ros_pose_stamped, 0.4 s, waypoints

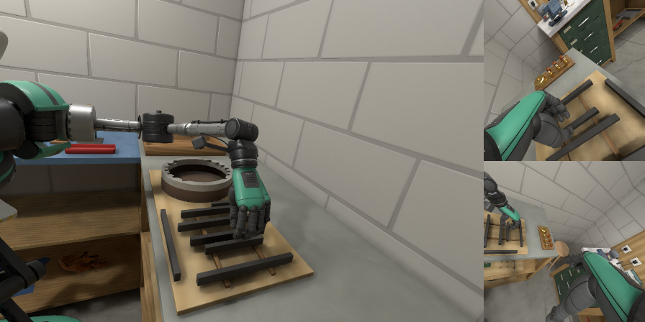R 422 -87 1193, 0 0 -100, 100 0 0, 96, tips 15 -12 123, 21 106 124, 4 106 125, -13 107 122, -28 104 102. L 652 219 925, -6 6 -100, -64 76 9, 16, tips 15 -31 124, 21 -63 126, 4 -62 125, -12 -64 122, -28 -66 109. Camera 749 -211 1239, -23 91 -33, 94 30 15
right_pose: {position: {x: 0.4220, y: -0.0868, z: 1.1930}, orientation: {x: -0.708, y: -0.707, z: 0.000, w: 0.001}}
right_gripper: {position: 0.0960}
right_thumb: {thumb_x: 0.0149, thumb_y: -0.0120, thumb_z: 0.1231}
right_index: {index_x: 0.0211, index_y: 0.1056, index_z: 0.1242}
right_middle: {middle_x: 0.0039, middle_y: 0.1063, middle_z: 0.1253}
right_ring: {ring_x: -0.0125, ring_y: 0.1067, ring_z: 0.1216}
right_little: {little_x: -0.0281, little_y: 0.1043, little_z: 0.1022}
left_pose: {position: {x: 0.6517, y: 0.2191, z: 0.9247}, orientation: {x: 0.345, y: -0.938, z: -0.039, w: 0.019}}
left_gripper: {position: 0.0162}
left_thumb: {thumb_x: 0.0150, thumb_y: -0.0313, thumb_z: 0.1243}
left_index: {index_x: 0.0210, index_y: -0.0626, index_z: 0.1255}
left_middle: {middle_x: 0.0041, middle_y: -0.0623, middle_z: 0.1253}
left_ring: {ring_x: -0.0124, ring_y: -0.0636, ring_z: 0.1217}
left_little: {little_x: -0.0276, little_y: -0.0656, little_z: 0.1091}

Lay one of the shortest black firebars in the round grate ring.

right_pose: {position: {x: 0.4219, y: -0.0871, z: 1.1930}, orientation: {x: -0.708, y: -0.706, z: 0.000, w: 0.001}}
left_pose: {position: {x: 0.6513, y: 0.2189, z: 0.8906}, orientation: {x: 0.341, y: -0.939, z: -0.040, w: 0.014}}
left_gripper: {position: 0.0157}
left_thumb: {thumb_x: 0.0151, thumb_y: -0.0309, thumb_z: 0.1244}
left_index: {index_x: 0.0210, index_y: -0.0627, index_z: 0.1257}
left_middle: {middle_x: 0.0041, middle_y: -0.0625, middle_z: 0.1254}
left_ring: {ring_x: -0.0124, ring_y: -0.0636, ring_z: 0.1218}
left_little: {little_x: -0.0276, little_y: -0.0655, little_z: 0.1091}
